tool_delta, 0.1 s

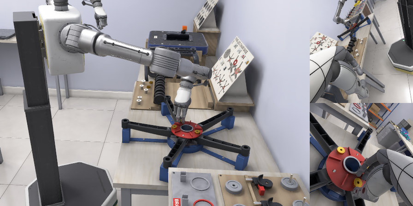R 161 739 1279, -1 100 1, -38 0 -92, 26, tips 15 30 134, 26 72 135, 7 72 135, -11 44 71. L -361 528 2120, 0 100 0, -54 0 84, 4, tips 17 -36 122, 19 -66 124, 7 -47 80, -11 -43 71. Base. Camera 1620, 2 46 89, 100 -4 0

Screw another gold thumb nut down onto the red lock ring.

R501500499499502443501t500501500i500500500m500500500r500500500 L500500500500500500499t500500500i500500500m500500500r500500500 B500500500
